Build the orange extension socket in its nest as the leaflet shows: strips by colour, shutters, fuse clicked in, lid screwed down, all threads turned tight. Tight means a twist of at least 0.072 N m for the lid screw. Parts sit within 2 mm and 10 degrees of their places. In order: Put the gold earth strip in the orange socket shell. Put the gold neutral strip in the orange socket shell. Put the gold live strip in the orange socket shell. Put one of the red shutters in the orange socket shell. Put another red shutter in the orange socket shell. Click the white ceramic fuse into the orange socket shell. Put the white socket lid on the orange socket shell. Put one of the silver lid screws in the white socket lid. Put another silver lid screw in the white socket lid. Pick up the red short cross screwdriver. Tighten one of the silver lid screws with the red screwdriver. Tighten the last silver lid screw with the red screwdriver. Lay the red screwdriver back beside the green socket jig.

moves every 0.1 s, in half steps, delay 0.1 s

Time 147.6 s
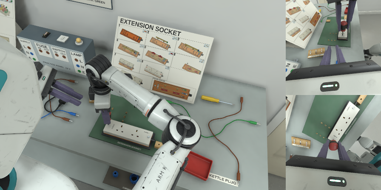C551 R473683368500600501487501401035e530629321 L444681386577564496495500400020e336668350

hold
R498508501500506500500
hold
hold
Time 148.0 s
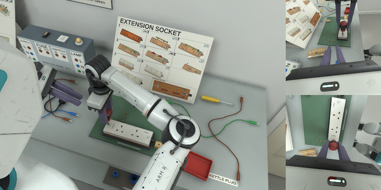C551 R472683368501600501467501406035e529629321 L444681386577564496495500400020e336668350

R501496502501492502500
R501486502500484500500
R501482502500476500500
R497486500500464500500
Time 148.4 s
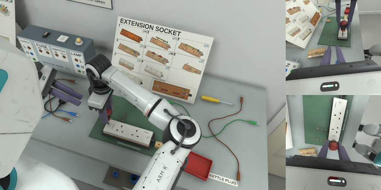C551 R473682369500600501475501403035e529628321 L444681386577564496495500400020e336668350

R500494500500434500500
R500498500500404500500
R501500502500392500500
R500500500500388500500
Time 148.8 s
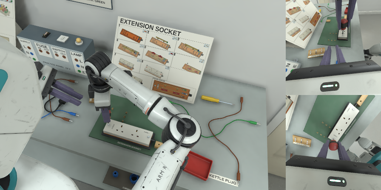C551 R472680368500600500532500405035e529627321 L444681386577564496495500400020e336668350

R500500500500388500500
R498500501500388500500
R498500501500388500500
R500500500500388500500
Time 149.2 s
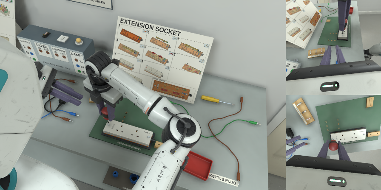C551 R472681369500600500592500462035e529627321 L444681386577564496495500400020e336668350

R500498500500388500500
R500500500498388501500
R499500498498388501500
R499500498500388500500
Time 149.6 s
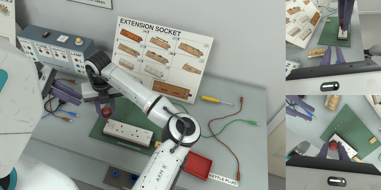C551 R472680369500600499590501545035e529627321 L444681386577564496495500400020e336668350

R500500500501388502500
R500500500500388500500
R500500500500388500500
R500500500500388500500
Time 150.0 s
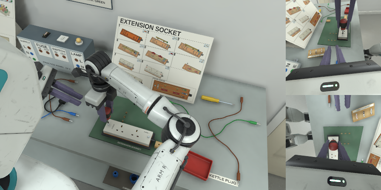C551 R472680369500600500525500597035e529627321 L444681386577564496495500400020e336668350

R502500499500388500500
R502500499500388500500
R500500500500388500500
R500502500499388498500
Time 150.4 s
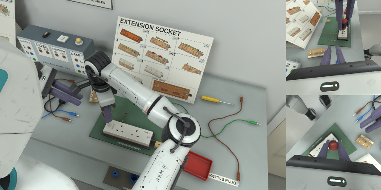C551 R472681369500600500443500582035e529627321 L444681386577564496495500400020e336668350

R500504500499388498500
R500508500500396500500
R499514498500442500500
R500518500500498500500
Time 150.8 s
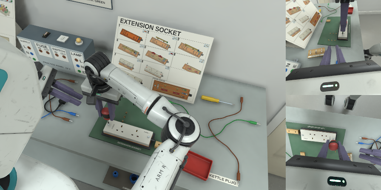C551 R472682368501600500402501519035e529627321 L444681386577564496495500400020e336668350

R500514500500554500500
R500510500500596500500
R500508500500614500500
R500508500500616500500
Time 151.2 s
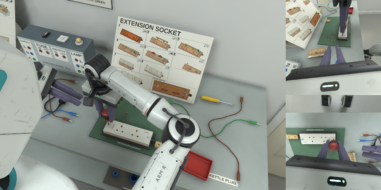C551 R472683368501600500422501562035e529628321 L444681386577564496495500400020e336668350

R500508500500616500500
R500508500498618501500e500512500
R500508500498618501500e500512500
R500508500500616500500e500510500
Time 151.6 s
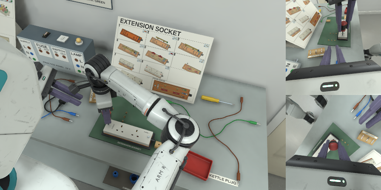C551 R472683369500600499498501600035e529629321 L444681386577564496495500400020e336669350

R500508500500616500500e500508500
R500508500500618500500e502508499
R500508500500618500500
R500508500500616500500
